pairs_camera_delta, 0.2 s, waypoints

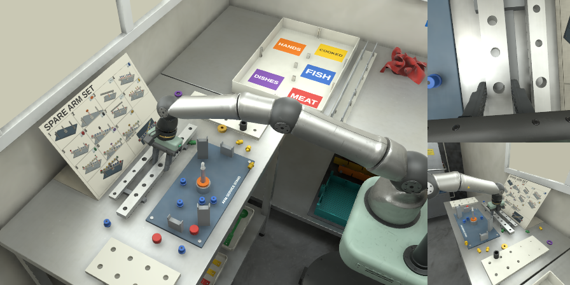R -178 73 1382, -19 80 57, -87 -40 28, 36. Camera 1089, 0 -68 -73

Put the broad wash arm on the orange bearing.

position x=+1 y=-4 z=-5 rotation rx=+0.1 ry=-0.1 rz=+0.1 grip=-10
